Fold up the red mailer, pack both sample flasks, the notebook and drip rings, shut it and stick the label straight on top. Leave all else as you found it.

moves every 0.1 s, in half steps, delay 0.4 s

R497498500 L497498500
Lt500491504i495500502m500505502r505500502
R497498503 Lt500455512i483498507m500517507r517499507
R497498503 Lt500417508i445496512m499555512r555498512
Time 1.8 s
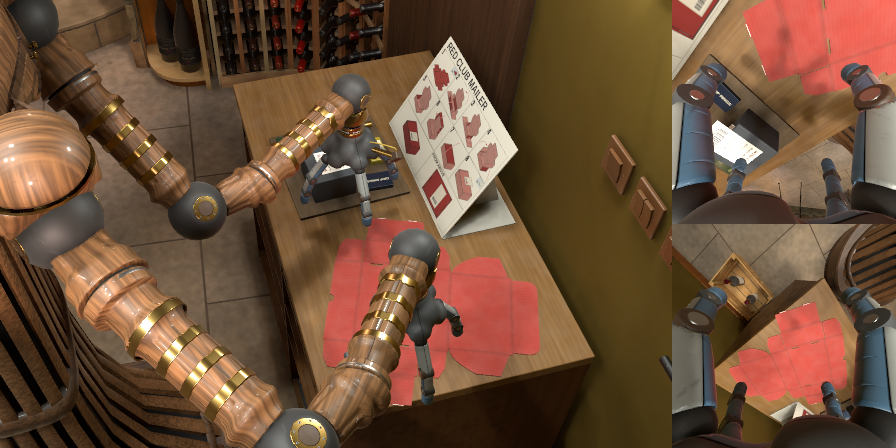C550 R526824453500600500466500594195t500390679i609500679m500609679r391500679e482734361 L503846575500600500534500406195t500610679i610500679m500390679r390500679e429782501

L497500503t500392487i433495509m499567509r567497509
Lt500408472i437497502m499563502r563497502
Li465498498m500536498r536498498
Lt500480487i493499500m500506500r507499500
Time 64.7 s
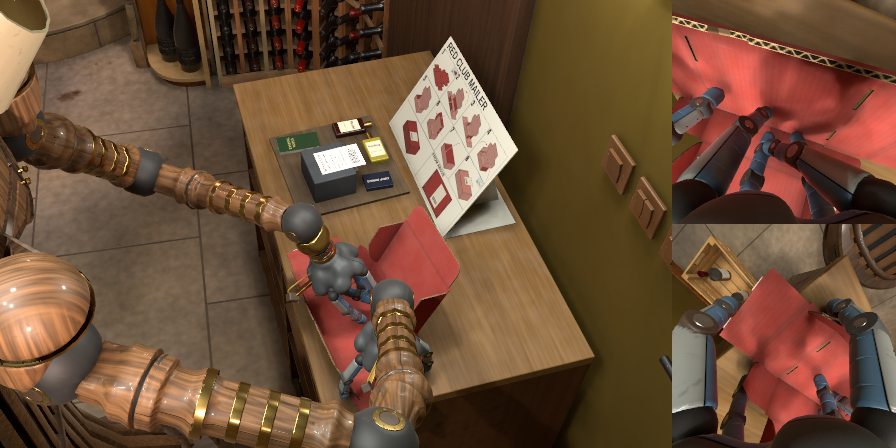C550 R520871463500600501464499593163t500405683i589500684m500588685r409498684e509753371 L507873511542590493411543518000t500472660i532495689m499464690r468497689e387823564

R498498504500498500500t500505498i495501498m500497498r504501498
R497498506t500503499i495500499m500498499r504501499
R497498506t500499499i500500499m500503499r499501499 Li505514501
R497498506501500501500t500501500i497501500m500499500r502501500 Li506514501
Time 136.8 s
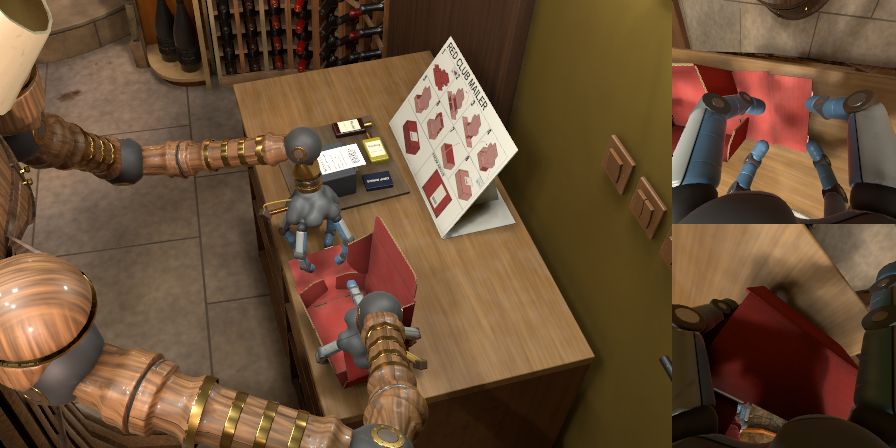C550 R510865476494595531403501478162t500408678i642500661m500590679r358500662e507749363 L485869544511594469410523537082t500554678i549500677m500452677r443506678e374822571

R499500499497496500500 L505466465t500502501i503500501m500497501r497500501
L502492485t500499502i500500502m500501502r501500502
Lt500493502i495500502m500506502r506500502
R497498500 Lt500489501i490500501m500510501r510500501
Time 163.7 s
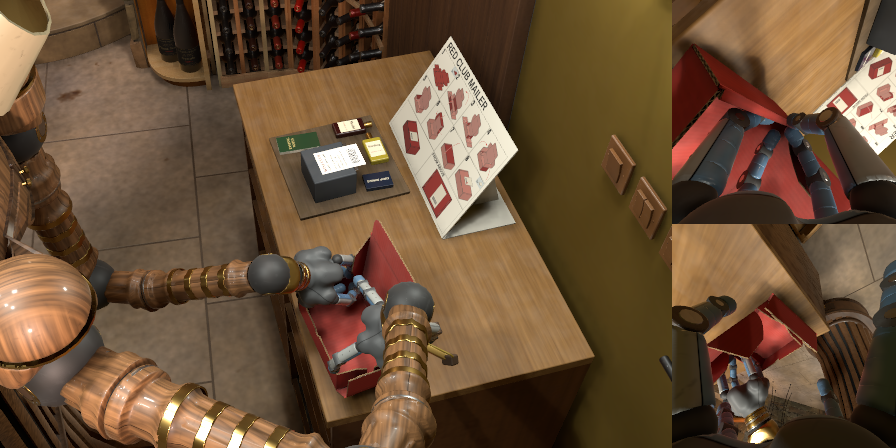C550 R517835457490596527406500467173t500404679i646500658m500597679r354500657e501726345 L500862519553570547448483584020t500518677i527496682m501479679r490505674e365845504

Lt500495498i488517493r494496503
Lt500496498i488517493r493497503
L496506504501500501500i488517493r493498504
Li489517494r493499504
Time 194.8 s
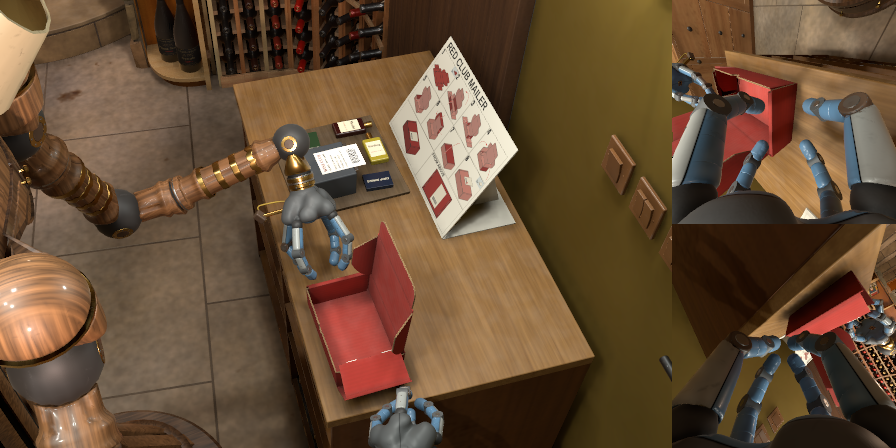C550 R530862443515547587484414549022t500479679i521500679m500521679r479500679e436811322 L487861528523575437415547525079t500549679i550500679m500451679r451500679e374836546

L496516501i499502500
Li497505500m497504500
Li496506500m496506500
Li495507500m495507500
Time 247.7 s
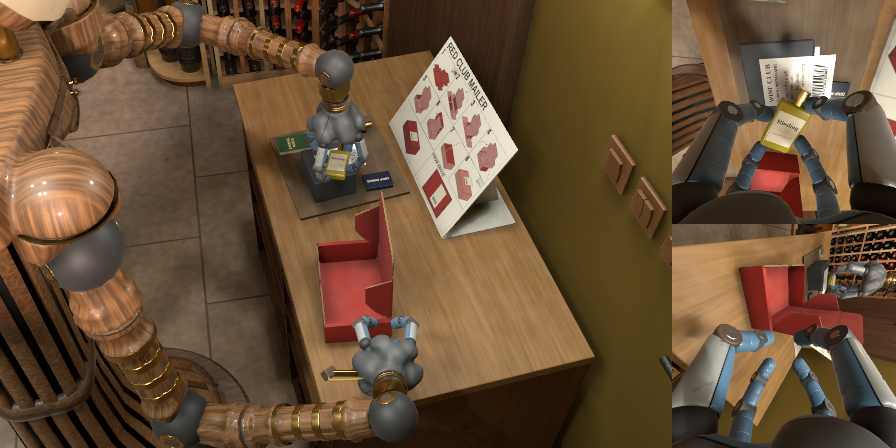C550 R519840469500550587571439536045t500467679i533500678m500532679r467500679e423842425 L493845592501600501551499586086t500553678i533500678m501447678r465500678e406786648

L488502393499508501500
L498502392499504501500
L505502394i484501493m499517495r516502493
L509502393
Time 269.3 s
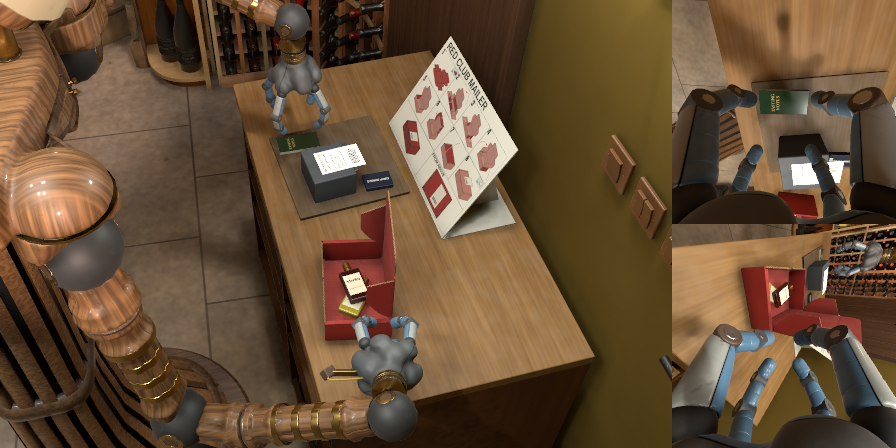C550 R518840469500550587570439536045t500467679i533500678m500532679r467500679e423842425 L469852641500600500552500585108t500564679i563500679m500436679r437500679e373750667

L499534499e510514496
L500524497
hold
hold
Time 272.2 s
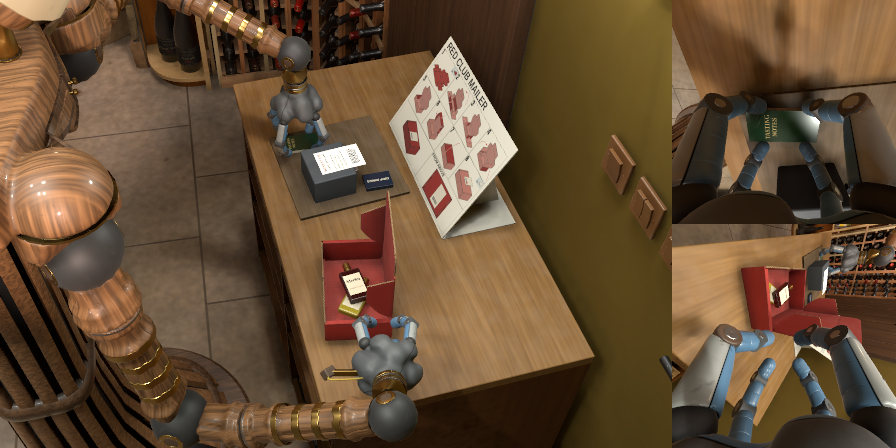C550 R518840469500550587571439536045t500467679i533500678m500532679r467500679e423842425 L469873642500600500553500585078t500548679i548502678m498451678r449498678e376762664

L500406492500496500500t500496499i491499498m501508498r506498499
L502444487499494501500i491498497m502509497r505499498
Lt500497499
L500500497r502500499
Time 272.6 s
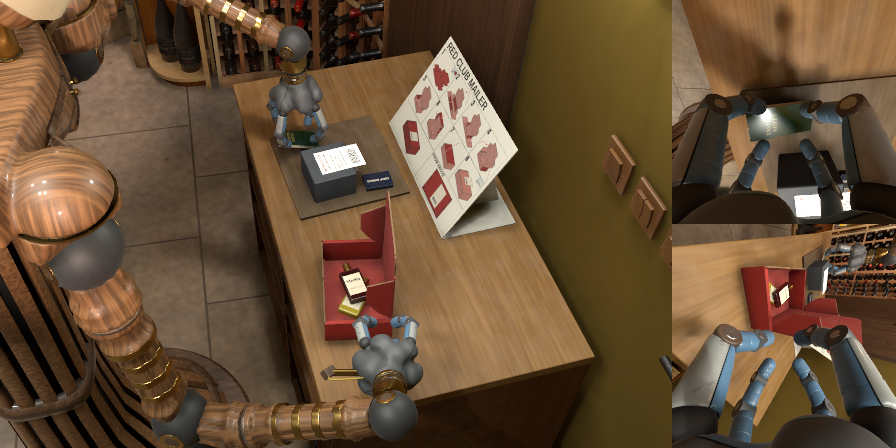C550 R519840469500550587571439536045t500467679i533500678m500532679r467500679e423842425 L469862641500600500553500585070t500543677i547501678m499453678r454501677e374758665

Lt500499500
hold
hold
hold
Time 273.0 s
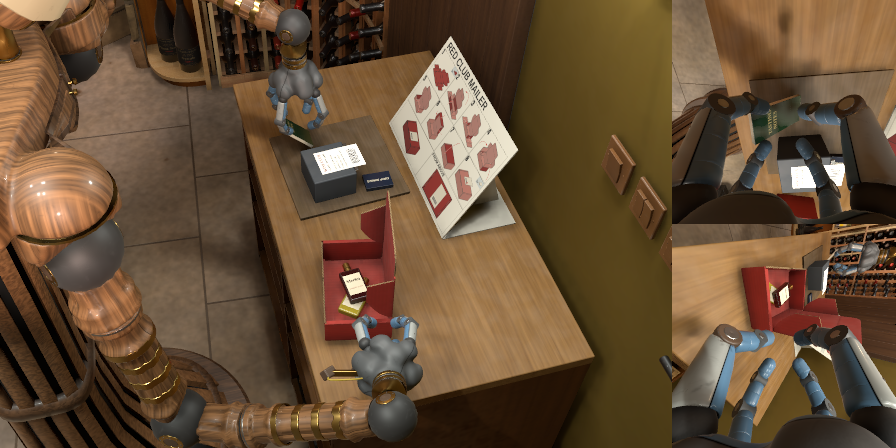C550 R518840469500550587571439536045t500467679i533500678m500532679r467500679e423842425 L470853640500600500551500586065t500539676i544504678m496455677r460500675e374752667

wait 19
L499514499
L499532501500502500500
L497538503501504499500
L497536503
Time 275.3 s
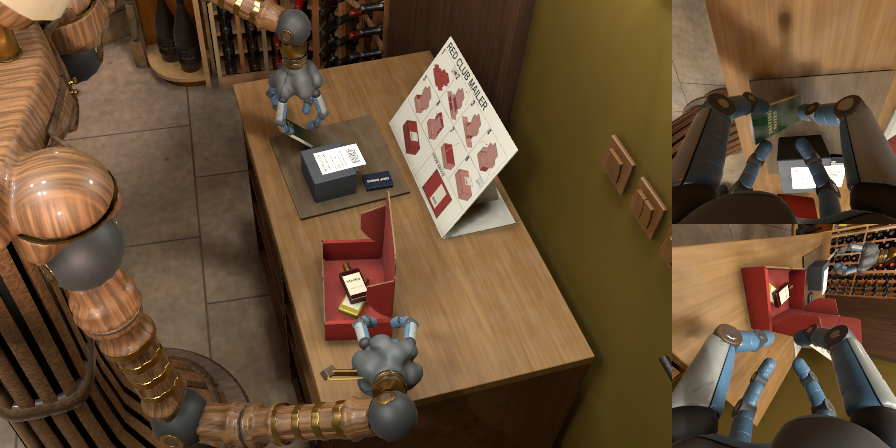C550 R518840469500550587571439536045t500467679i533500678m500532679r467500679e423842425 L470853640500600500551500586064t500539676i544504677m496455677r460500675e374752667

L497532503
L497528500500502500500
L499526499
L499524499
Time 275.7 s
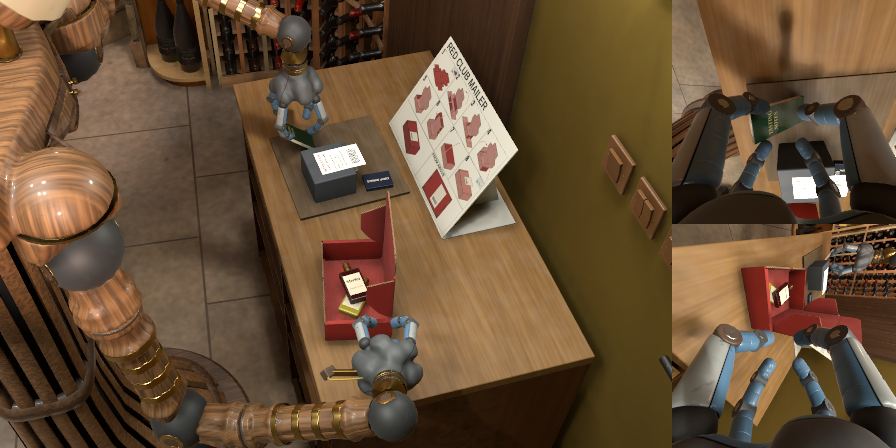C550 R518840469500550587571439536045t500467679i533500678m500532679r467500679e423842425 L470859641500600500553500585064t500539676i544504677m496455677r460500675e374755666

L500522497
L500520497m504507498
L499512499t500507501i500496500m504500500r494500502
L499502499t500518502i512496501m504488501r483500503
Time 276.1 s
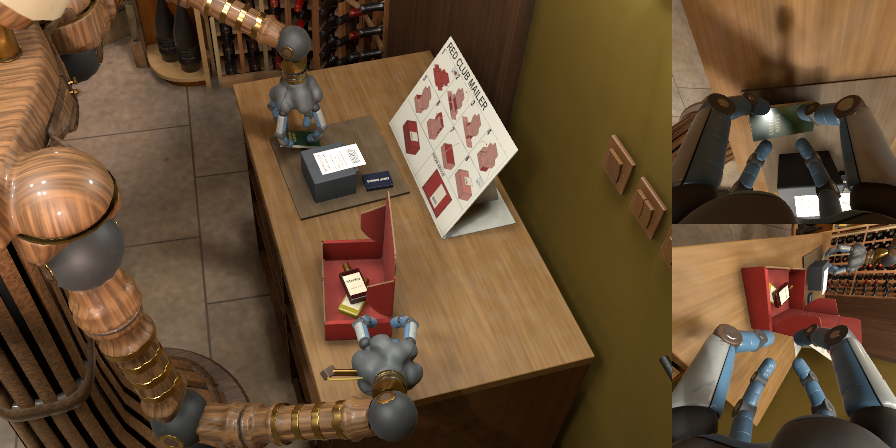C550 R518840469500550587570439536045t500467679i533500678m500532679r467500679e423842425 L469866641500600500554500584064t500539676i544504677m496455677r460500675e374759665

Lt500525502i521496501m504480501r476500503
Li520498501m502480501r480500502
Lm500488501
Li505500500
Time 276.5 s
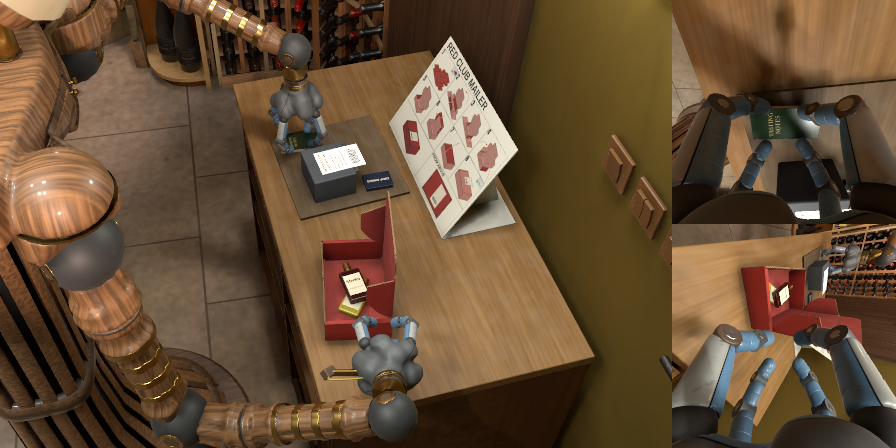C550 R518840469500550587571439536045t500467679i533500678m500532679r467500679e423842425 L469871641500600500554500584065t500540677i544504677m496455677r459500676e375762664

Lt500501500m500499500
Lt500501500
hold
hold
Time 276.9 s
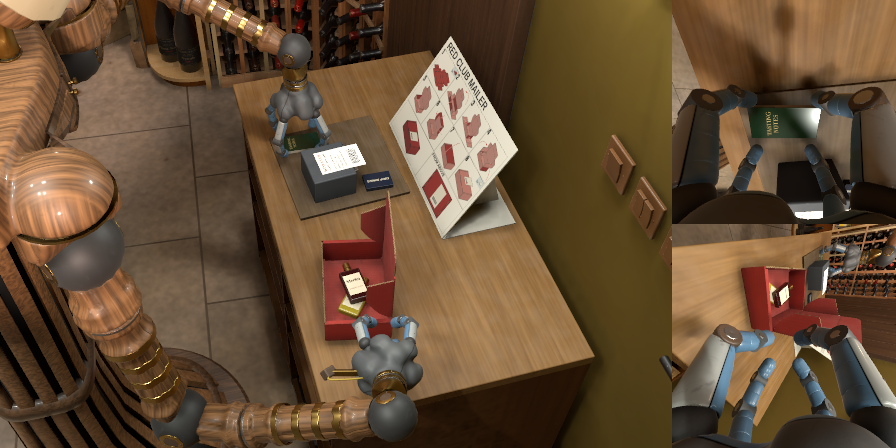C550 R518840469500550587571439536045t500467679i533500678m500532679r467500679e423842425 L469871641500600500554500584109t500564679i565500679m500435679r436500679e375762664

hold
hold
hold
R499500496
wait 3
L499504499500502500500r501500500
L497510500500504500500t500496499i495500499m500505499r506500499
L496512498500506500500t500498500i498500500m500502500r502500500
L496510498501506499500i498500500m500502500r502500500
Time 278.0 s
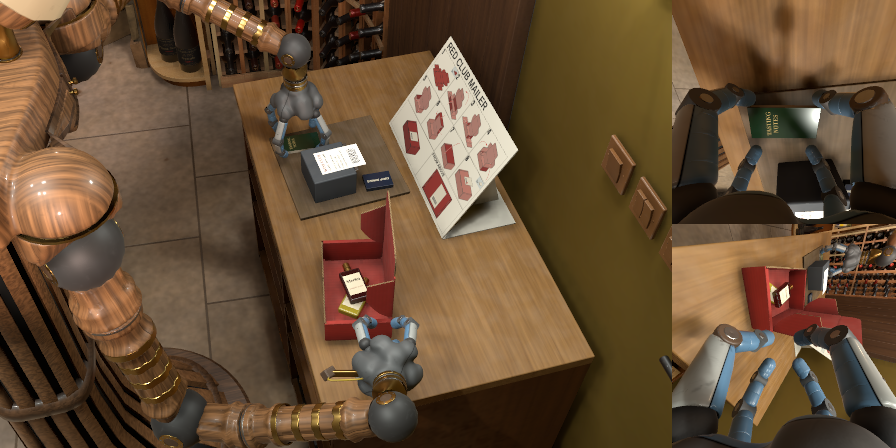C550 R518840469500550587571439536045t500467679i533500678m500532679r467500679e423842425 L469871642500600500554500584112t500566679i566500679m500434679r435500679e375762664

L499506499501504499500t500496500i493500499m500507499r506500499
L499504499500502500500t500499500i498500500m500502500r502500500
Lt500496500i494500500m501507500r507500500
L497502500t500501501i502500501m500500501r499500501
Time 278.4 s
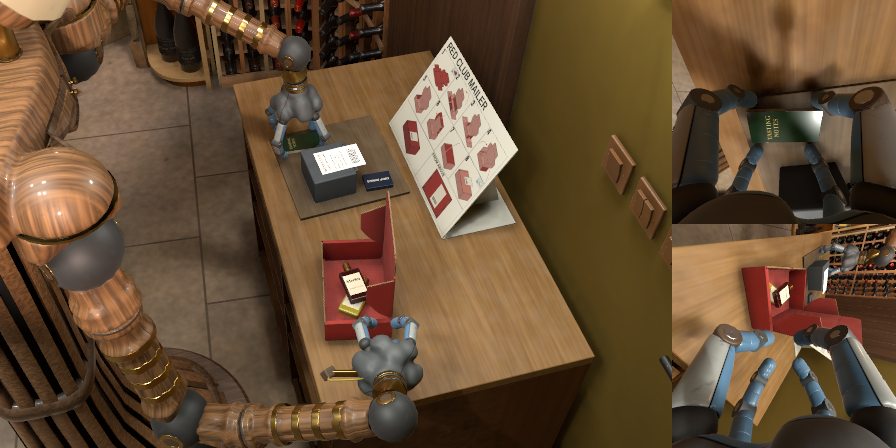C550 R518840469500550587571439536045t500467679i533500678m500532679r467500679e423842425 L469873642500600500556500583107t500563678i563500678m500437678r438500679e375763664

Lt500498501i499501501m500502501r502500501
Lt500496500i496501500m500504500r505500500
R499498499 Lt500495500i496501501m500505500
Lt500494500
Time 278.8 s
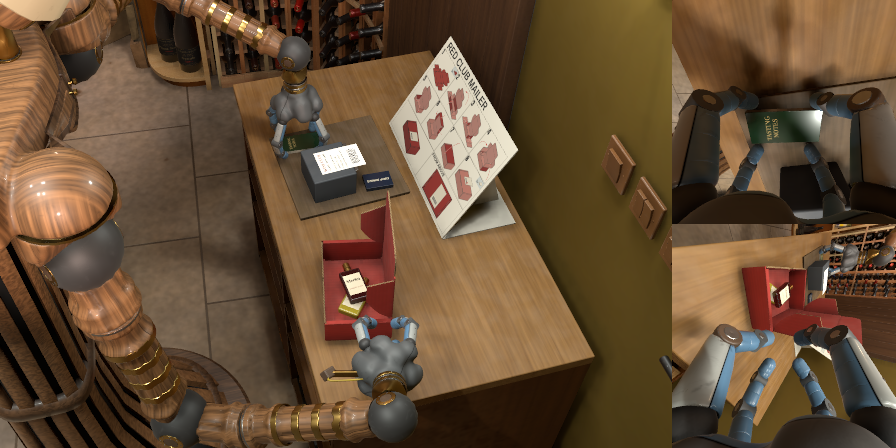C550 R518840469500550587571439536045t500467679i533500678m500532679r467500679e423842425 L469873642500600500557500582101t500560678i560499678m500440678r440500679e375763664

Lt500495500i495501500m500505500r505500500
Lt500495500i495501500m500505500r505500500
Lt500495500m500505500
Lt500500499i495501500m500499500r505500500
Lt500501500i495501500r506500500
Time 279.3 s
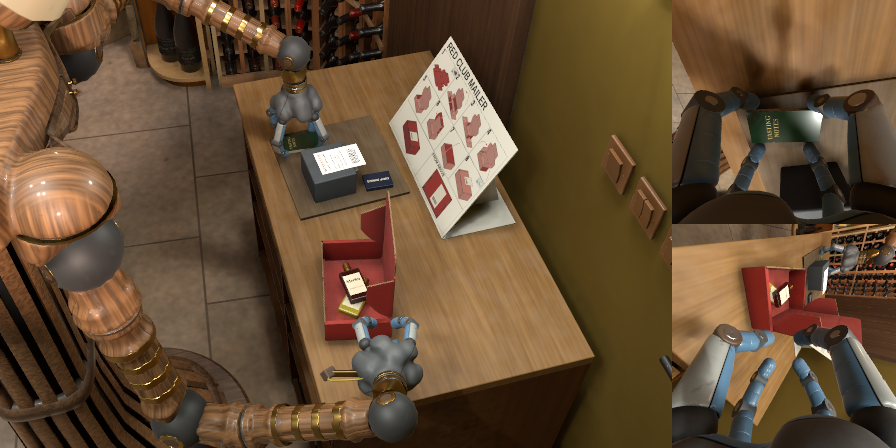C550 R518840469500550587570439536045t500467679i533500678m500532679r467500679e423842425 L469873642500600500557500582093t500556679i559499679m500444679r441500679e375763664

L497504497t500502500i495501500
Li494501500
Lr506500500
Lr506500500
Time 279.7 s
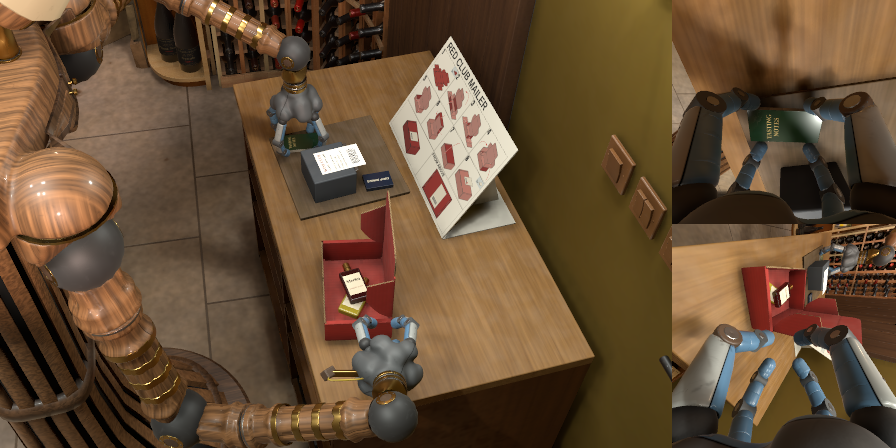C550 R519840469500550587570439536045t500467679i533500678m500532679r467500679e423842425 L469873642500600500557500582084t500551679i558499679m500448679r442500679e375763664

Li494500499r507500499
hold
Li499500499
Lt500497499i496500499m500504499r505500499
Lt500494499i491500498m500509498r509500498
Lt500491498i486500497m500513497r513500497
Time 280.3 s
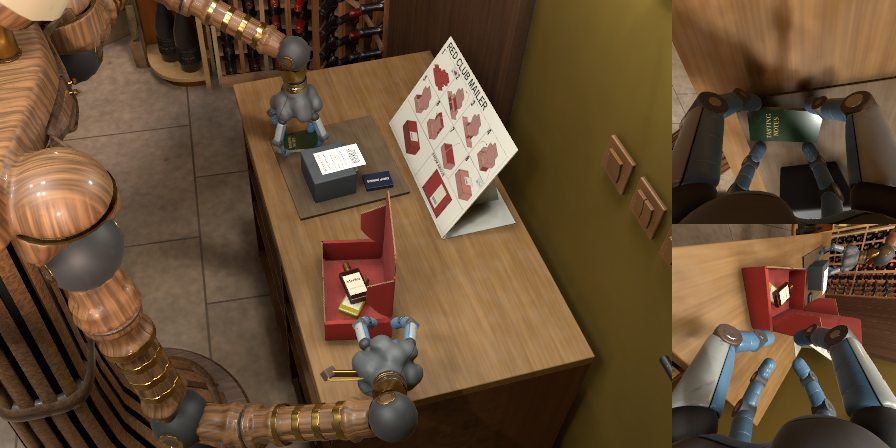C550 R519840469500550587571439536045t500467679i533500678m500532679r467500679e423842425 L469873642500600500557500582088t500552679i556500679m500445679r444500680e375763664

Lr514500497
Li491499498r513501497
Li493498498r512502497
Lr511503497
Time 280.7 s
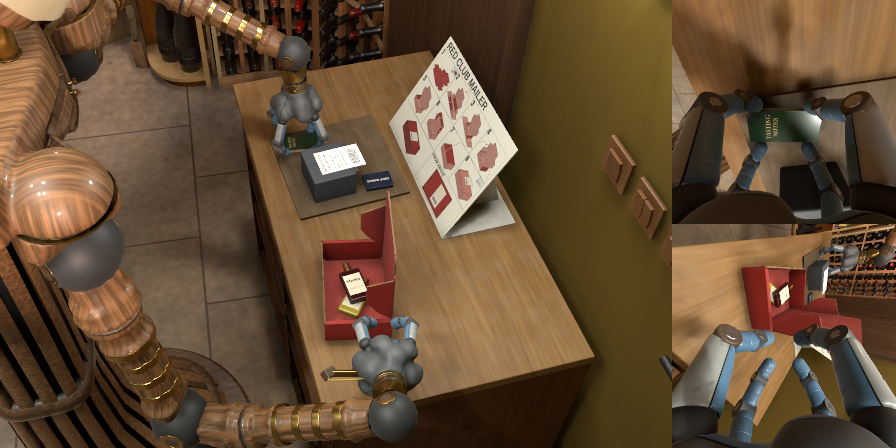C550 R519840469500550587571439536045t500467679i533500678m500532679r467500679e423842425 L469873642500600500558500582082t500550678i552500678m499449678r447499679e375763664

Lm502507498
hold
L497500497i494497499r509504498
L496488498
L496476498t500495498i495496499m502505499r508505498e504482504
L497468497t500499499i498499499m501501500r504501499
L500468497i497500499m501501500r503500499
L500480497t500499500i496500499m501502500
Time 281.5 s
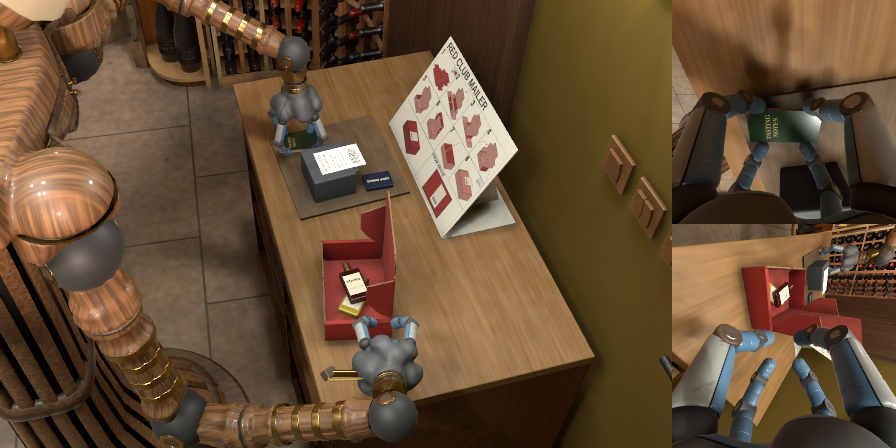C550 R519840469500550587571439536045t500467679i533500678m500532679r467500679e423842425 L469873642500600500558500582079t500549678i550501678m499450677r449498678e375763664

L499492499t500499500
hold
hold
L497472497
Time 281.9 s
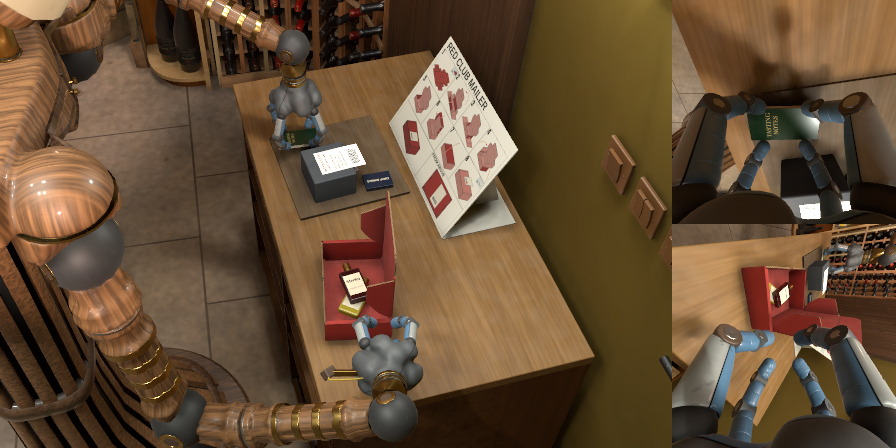C550 R518840469500550587570439536045t500467679i533500678m500532679r467500679e423841425 L469867642500600500558500582074t500546677i548500677m499453677r453500677e374759665

L497446497
L499430499
L500428494500498500500i498499500
L502432482500490500500e508464506
L507442463499480501500
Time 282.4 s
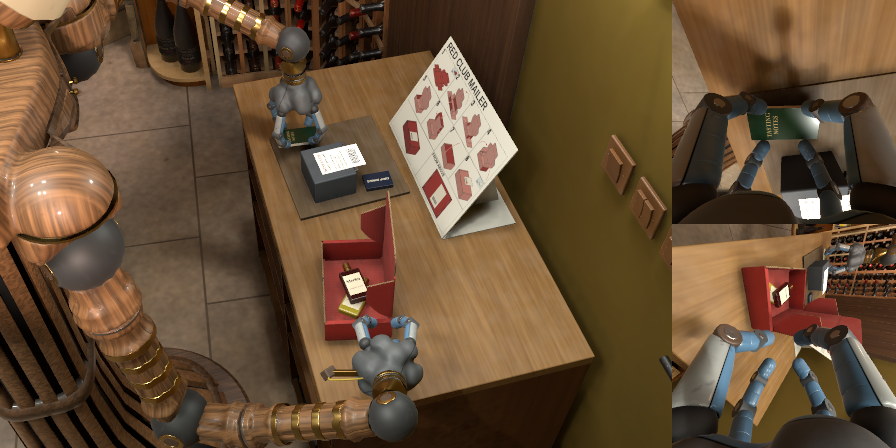C550 R519840469500550587571439536045t500467679i533500678m500532679r467500679e423841425 L469865642500600500558500582074t500546677i547501677m499453677r453499677e374758665

L510464449499472501500
L512486440500466500500
L512498437500464500500
L512498437500464500500
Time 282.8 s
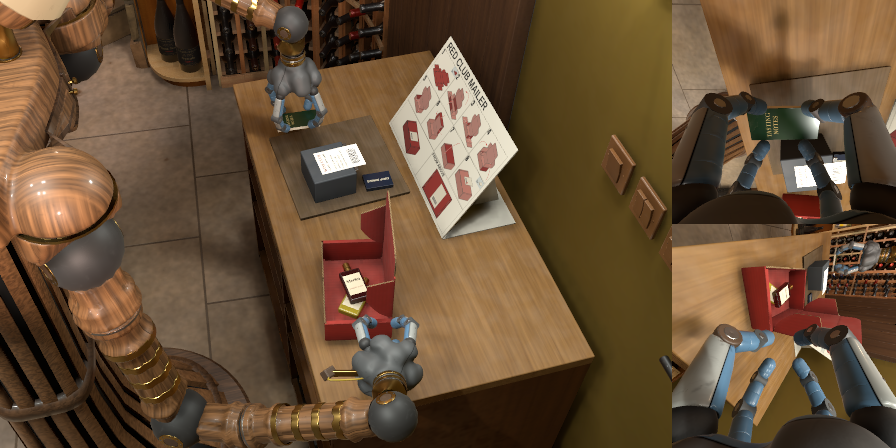C550 R518840469500550587571439536045t500467679i533500678m500532679r467500679e423842425 L469850640501600500554499584074t500546677i547501678m499453677r454499677e372749667

L511498438500464500500
L511498435499464501500e539524491
L512500437499464501500e543522490
L512500437500464500500
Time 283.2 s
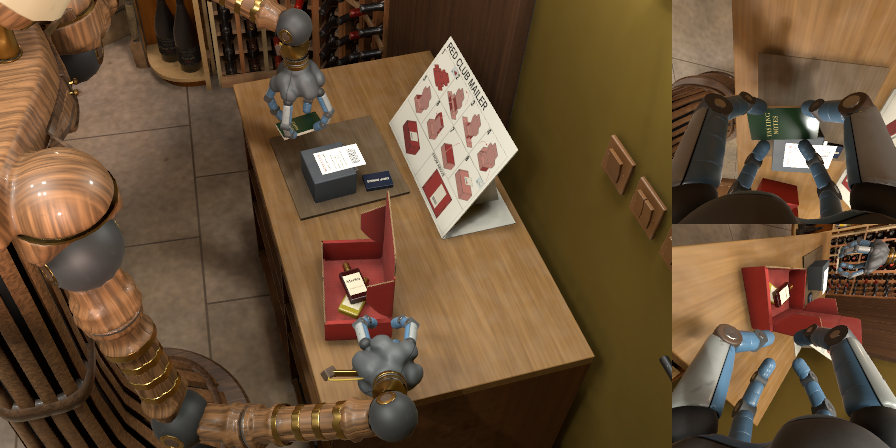C550 R519840469500550587571439536045t500467679i533500678m500532679r467500679e423842425 L472845628500600500532500595074t500546677i547501678m499453677r454499677e378751667

L511498435500464500500
L512496437500464500500
L511498438500466500500
L511500438500466500500
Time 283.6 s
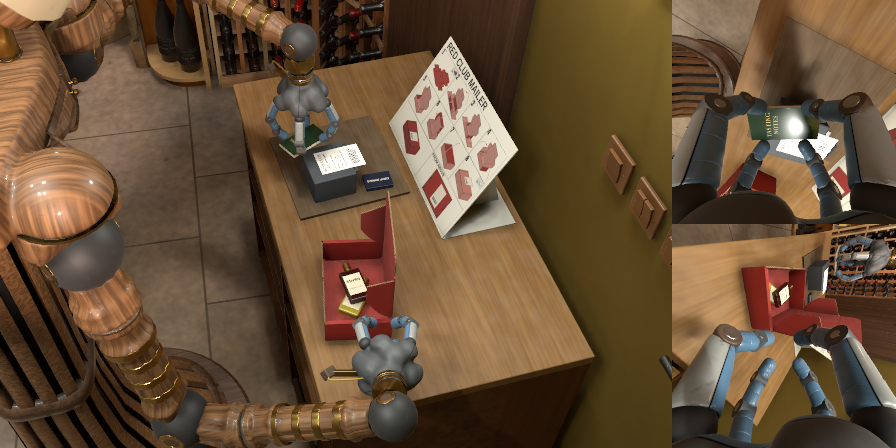C550 R519840469500550587570439536045t500467679i533500678m500532679r467500679e423842425 L475845615500600500504500600074t500546677i547501678m499453677r454499677e385756665

L511500438500464500500
L512498437499464499500
L511498435499464499500e545530475
L511498432500464500500e552524474
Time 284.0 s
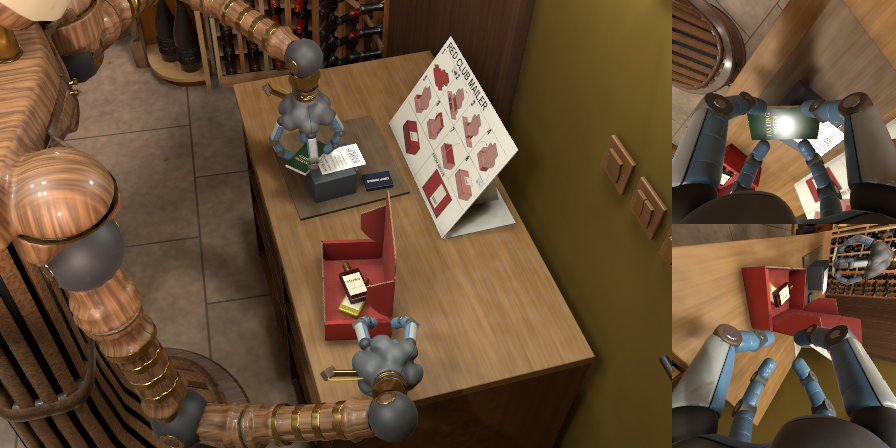C550 R519840469500550587571439536045t500467679i533500678m500532679r467500679e423842425 L478845601500600500476500597074t500546677i547501678m499453677r454499677e394763662

L513500423500464500500
L514500413500466500500
L510500406500474500500
L509502404500482500500
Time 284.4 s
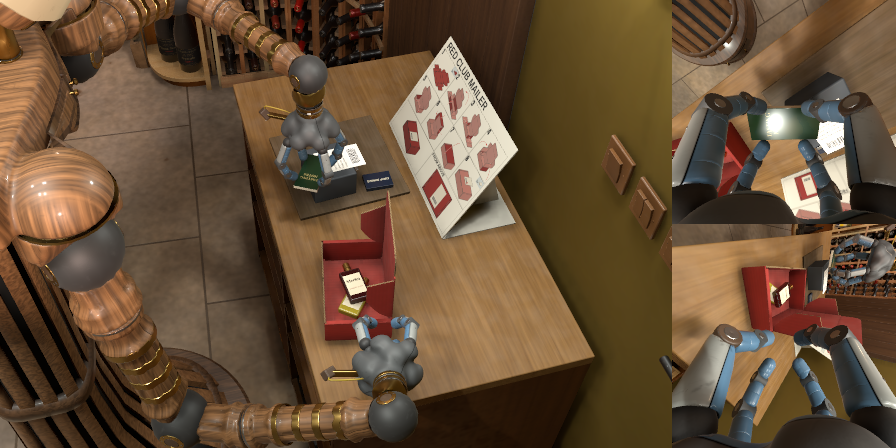C550 R519840469500550587571439536045t500467679i533500678m500532679r467500679e423842425 L481845587500600500450500586074t500546677i547501678m499453677r454499677e403770657

L509504401e571524447
L506504401499498499500e570516446
L506504404
L506504404
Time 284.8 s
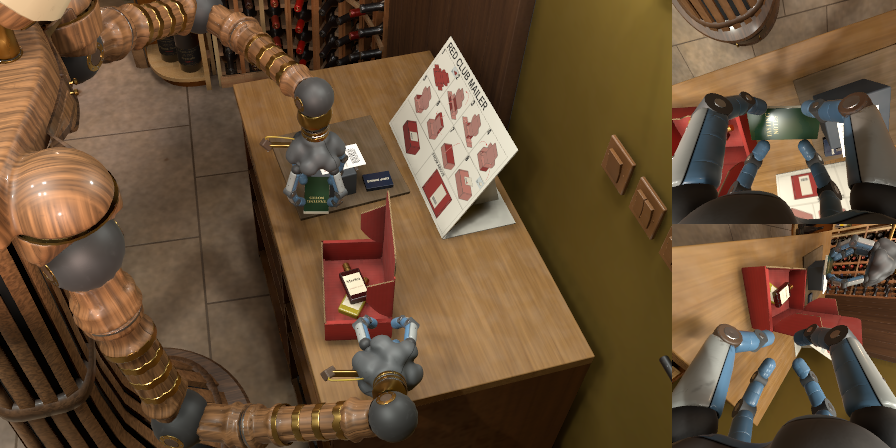C550 R519840469500550587571439536045t500467679i533500678m500532679r467500679e423842425 L484845569500600500430500571074t500546677i547501678m499453677r454499677e417777648

L508504403
L510504406
L525510422e556506434
L543514441e549498444
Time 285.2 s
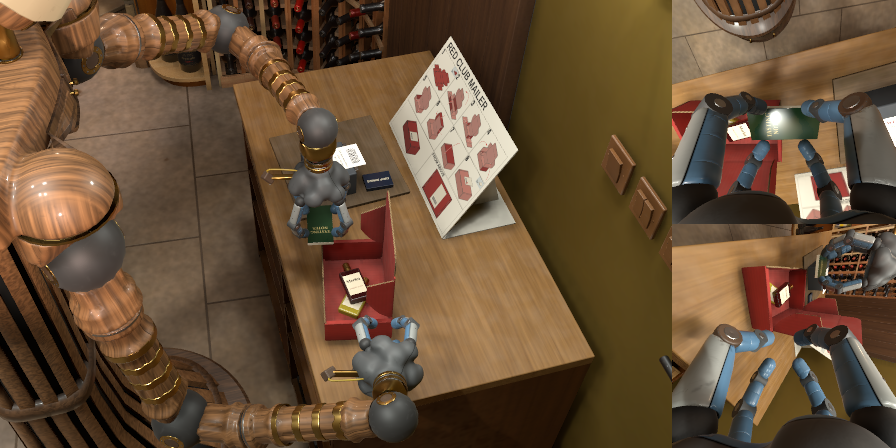C550 R519840469500550587571439536045t500467679i533500678m500532679r467500679e423842425 L486846547500600500427500568074t500546677i547501678m499453677r454499677e432782636

L559516461499500499500e540496452
L563520477e531498460
L554530488e519502471
L540538493
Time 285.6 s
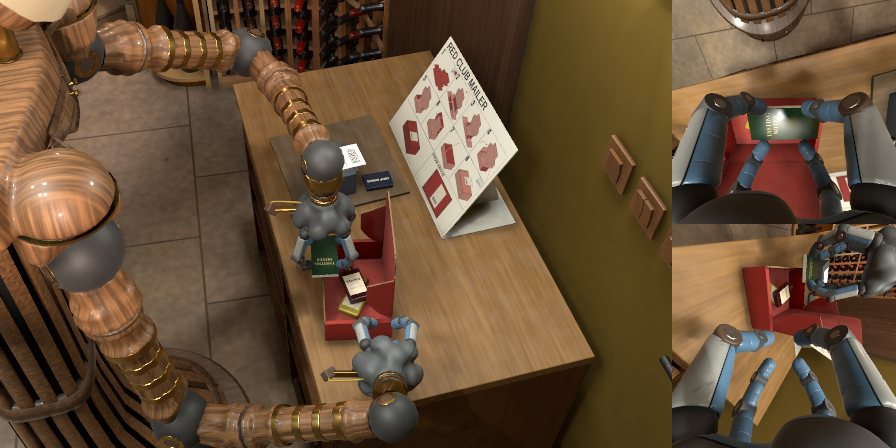C550 R519840469500550587571439536045t500467679i533500678m500532679r467500679e423842425 L490848527499600501427499568074t500546677i547501678m499453677r454499677e446785620

L521540497
L508538503
L501534504
L498526504
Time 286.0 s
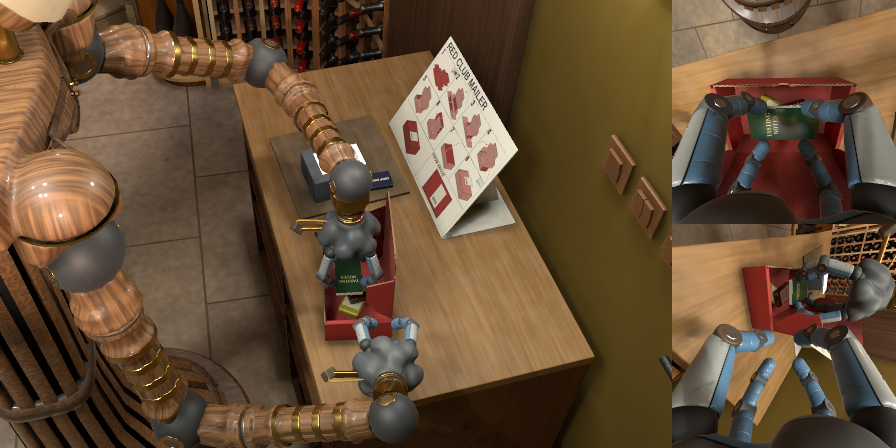C550 R519840469500550587571439536045t500467679i533500678m500532679r467500679e423842425 L503854520499600501427499568074t500546677i547501678m499453677r454499677e453785611

L497514503
hold
hold
hold
